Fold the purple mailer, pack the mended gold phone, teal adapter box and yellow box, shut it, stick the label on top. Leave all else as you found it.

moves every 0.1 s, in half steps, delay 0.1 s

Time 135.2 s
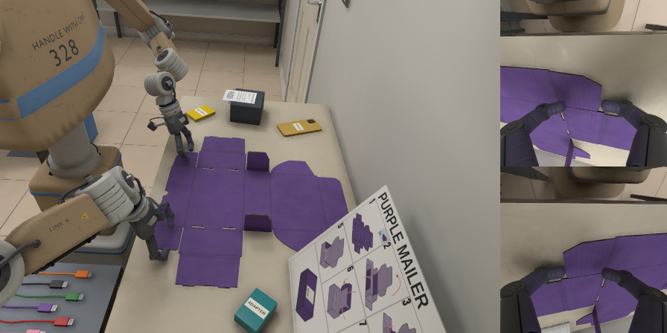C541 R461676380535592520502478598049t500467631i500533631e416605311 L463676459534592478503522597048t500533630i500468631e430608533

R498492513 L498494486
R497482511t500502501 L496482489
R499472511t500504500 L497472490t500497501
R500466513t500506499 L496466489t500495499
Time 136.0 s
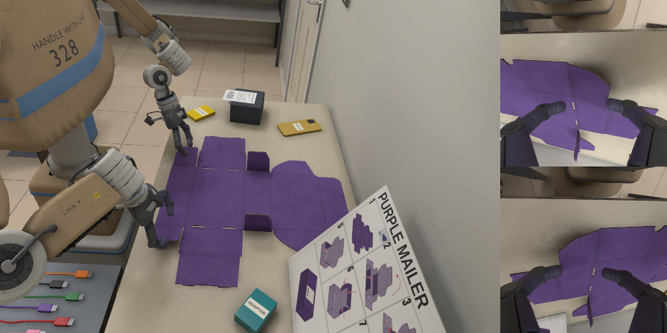C541 R461667383535592519502479598054t500462632i500533631e422606316 L463668456534591478503522597056t500540633i500468631e434610525

R500480515t500511497e544482513 L498478488t500488496e576446482
R500492492t500512497e511480482 L499492511t500486497e541456518
R497508476t500510498e478486463 L498508526t500488497e504474545
R494518475t500505499 L496518528t500493499
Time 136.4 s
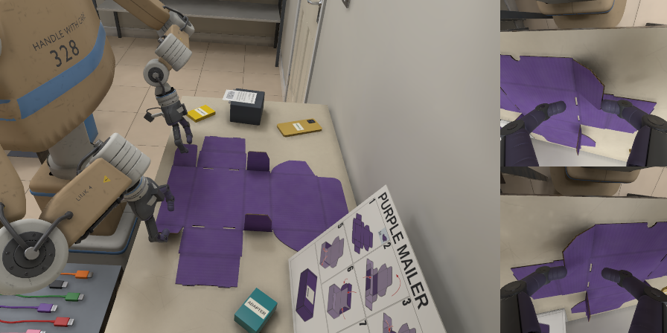C541 R461665383535592519502478598045t500471629i500533631e429603317 L463665456534592478503522597045t500529629i500468631e447601523

R495526478t500496501 L497526524t500504501
R498532486t500494502 L498534515t500507502e458512539
R500528492t500495502 L499528509
R499514496t500497501 L499512504t500503501
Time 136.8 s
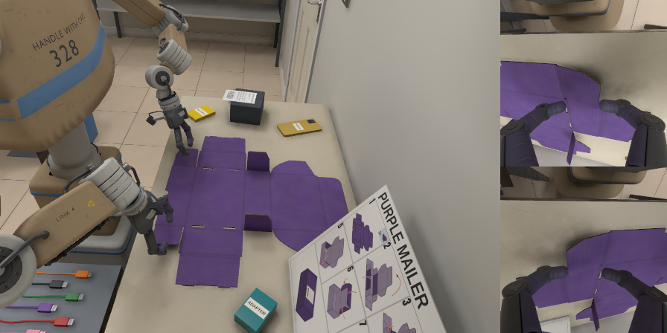C541 R461671379534592519503479598047t500469630i500533631e421602311 L463672460533592479502522598047t500531630i500468631e441601531

hold
L498498501
hold
hold
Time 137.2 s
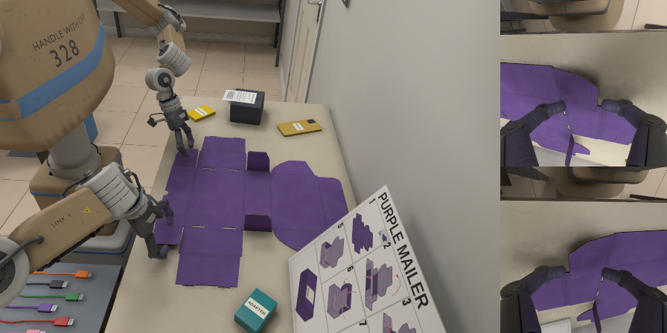C541 R461672379535592520502478598049t500467631i500533631e419602310 L463673460534592478503522597049t500533631i500468631e439602533

R499496511502502499500 L498498492
R499496517 L498496486
R499490517506500500500 L498490486494500500500
R500480513511500501500 L499480490489500499500
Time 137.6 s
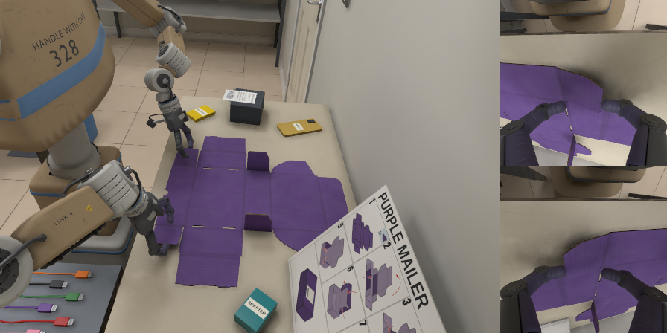C541 R461672381535591520503477597050t500466631i500533631e420603311 L463672458534591478503523597049t500533631i500468631e440603532

R497474511516500499500 L498474492484502501500
R499470511521500500500 L498470492479502500500
R497470511525500499500t500503499 L497470490475500501500t500497500
R498470515527500498500t500504499 L498470486475500500500
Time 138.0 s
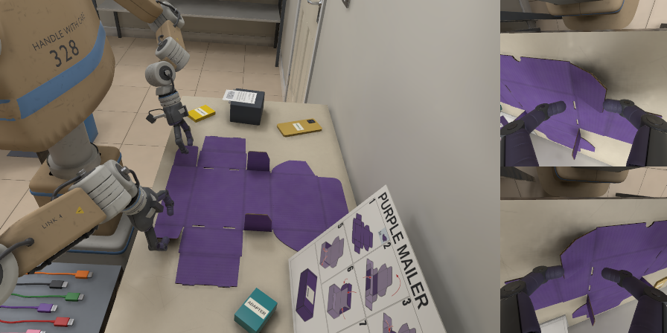C541 R461667383535588531503465594051t500465631i500533631e418601308 L463667457533588467503534594051t500535631i500468631e438600537

R498468520531500499500 L498468480468500499500
R500466527533500498500t500504500 L497466471465500501500t500496499
R499472536531500499500 L497470463468500499500
R501478544525500499500t500502501 L499476456475500500500t500497500
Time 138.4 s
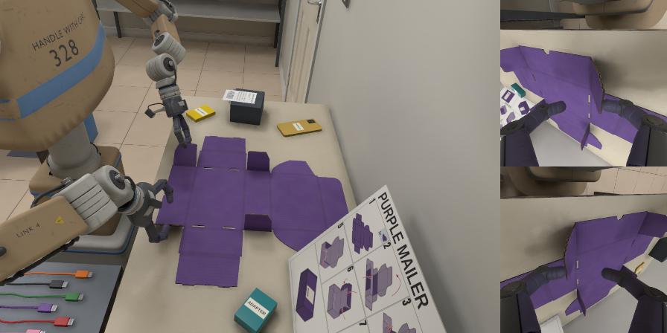C541 R461660388536580549503447585048t500468630i500533631e412597302 L463661452533580449502553585049t500533630i500468631e432598544

R500488548514500498500t500501501 L498486453
R501498550 L497498451t500499501
R499510551 L497510451
R500518548t500499500 L496520453t500500501
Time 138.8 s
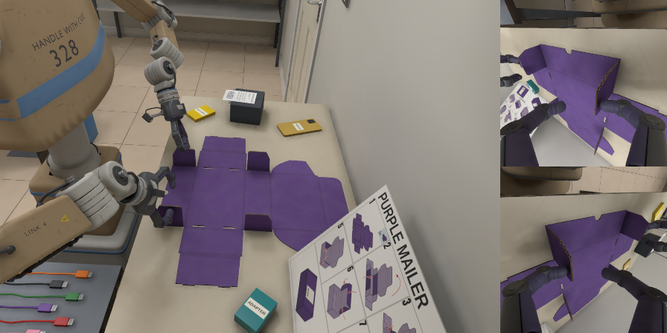C541 R461659398536575555503440580047t500469631i500533631e412601306 L463659442533575443502560580047t500531631i500468631e431602541

R499526544 L494526456t500501500
R498530540 L496530459
R498536534500500500500t500499500 L497536465t500502500
R498538528t500498500 L498538473
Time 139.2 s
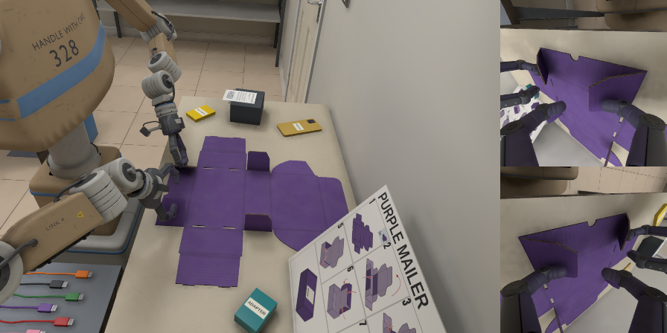C541 R462665407536575555503440580048t500468631i500533631e413608314 L462665433533575443503560580048t500532631i500468631e432608532

R498526515 L498526486
R497504503t500499501 L497504497
R501472489496498501500 L499474511503502501500e519484509
R507444477492498502500t500499501 L508444525507502502500
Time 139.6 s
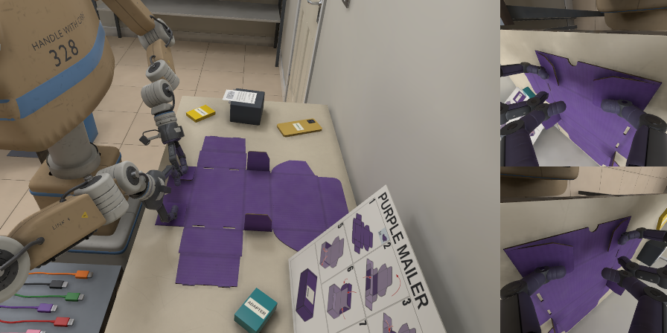C541 R461669409536576555503440580049t500467631i500533631e412611318 L462669430532576443503559581048t500532631i500468631e431611528

R525438473487498504500 L527436540513500500500t500501500
R543450476482498503500 L546446553517500501500
R558464486478498505500 L561460560521498500500
R564472490476500503500 L567468567525498499500
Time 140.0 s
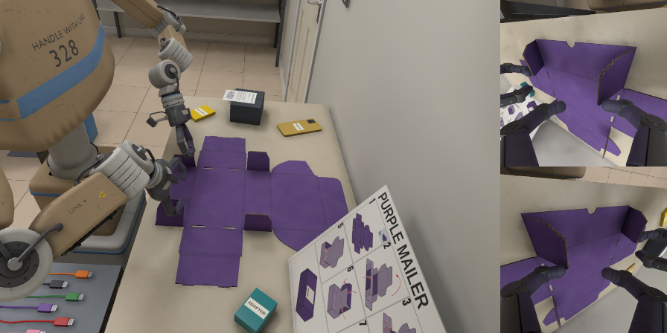C541 R468658404534581548502448586050t500466631i500533631e423606317 L469658439532581450503551586049t500533631i500468631e439603531

R556488493478500503500t500501499 L561484573523500499500
R545504496482500502500 L548500579520500498500
R534518500484500501500 L537516585518498498500
R528526504485500500500 L530528589518500498500
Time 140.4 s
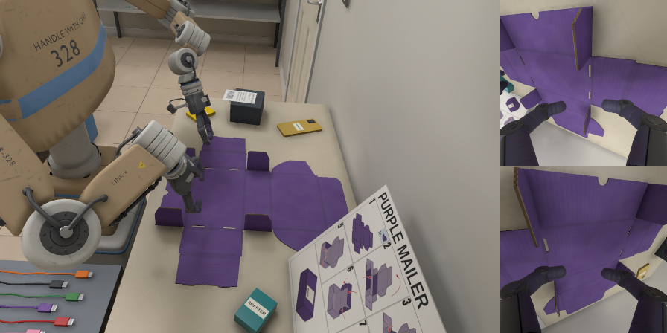C541 R479658403532587536503461592049t500467631i500533631e438602325 L480656454533587463503538592049t500534631i500468631e446595534

R526530504487500500500 L528534588516500499500
R526534504487500500500 L528536590515500500500e482480537
R524532503487500500500 L528532588515500500500
R523530501487500500500 L526530584515500500500
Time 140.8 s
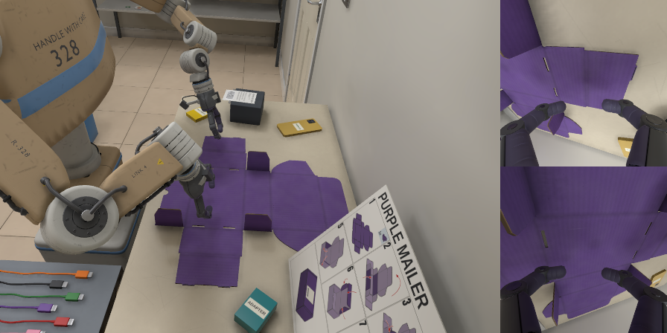C541 R485665404532591528503470595049t500467630i500533631e442602332 L487664473533590473503528596049t500534631i500468631e443591542

R513518500 L514518552
L504506520504498499500
hold
hold
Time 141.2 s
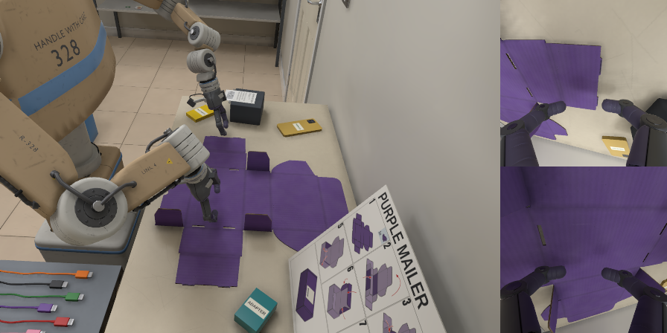C541 R488669404531592524503474596049t500467630i500533631e444602336 L490668483534591477503523597049t500534631i500468631e440589545

hold
hold
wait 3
R500520500t500511500i500488500 L499514498
R501540502e495506506 L502528499500502500500
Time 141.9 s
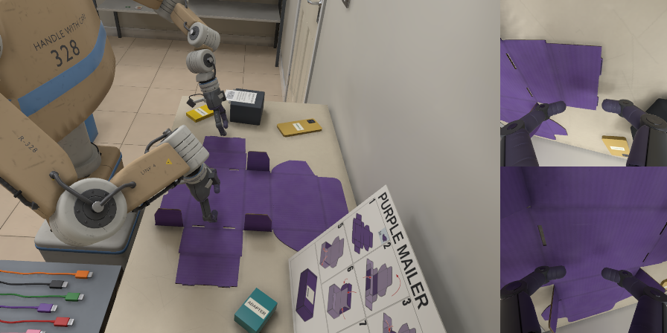C541 R488668404532592524503474596049t500467630i500533631e444602336 L490668482534591478503523597049t500534631i500468631e440589545

R499540504t500507499i500494499 L500524500
R499526504499500498500t500503499i500496499 L499508498
R497516503t500498499i500497498 L499506496
R497516503t500503498i500489495 L498512494
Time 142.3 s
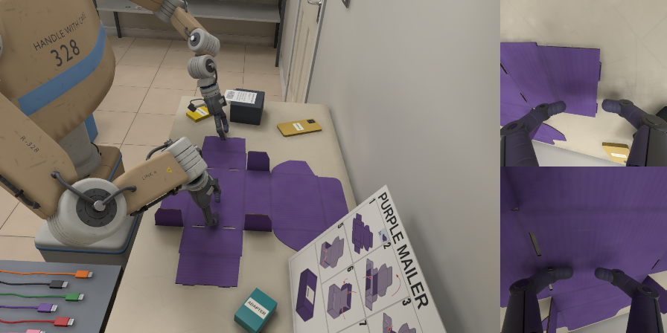C541 R488675404532592523503474597029t500478629i500523631e443603337 L490672482533592477504523597049t500534631i500468631e440591544

R495516504t500510496i500482491 L498514492
Rt500512496i500482491 L499512490
Rt500499504i500508505 L500506485
Rt500494507 L497500482t500499500
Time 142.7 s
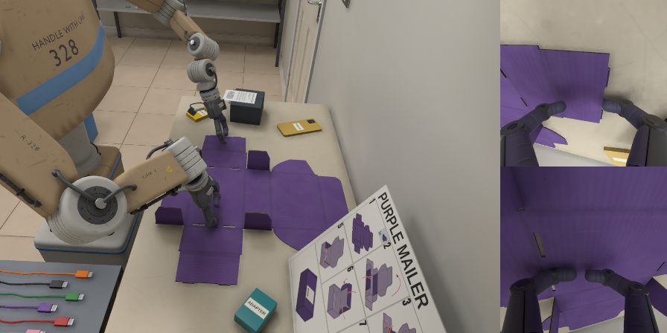C541 R488676404532592521503476597005t500484624i500506623e443604338 L490675481534591478503523597050t500534631i500468631e440593543

Rt500492508 L496492480
R496510499t500493506 L497484482t500495500
Rt500493505 L498476482t500493500
Rt500492506 L498472482t500491499
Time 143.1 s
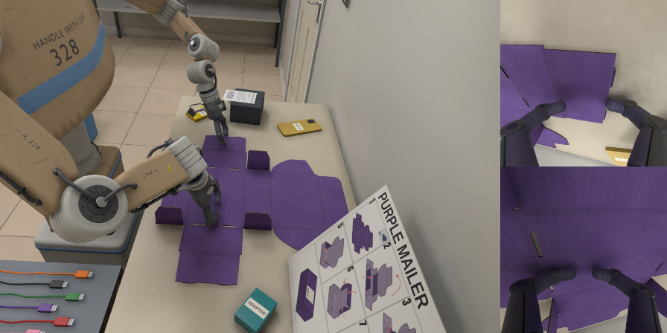C541 R488676405532592522503476597021t500482628i500520631e443604338 L490674480534592478503522598055t500539632i500468631e441593541

L498468480t500489498
Rt500493506 L499466477t500488497
Rt500493506 L498466473498500501500t500486496
Rt500493506 L497466470t500486496
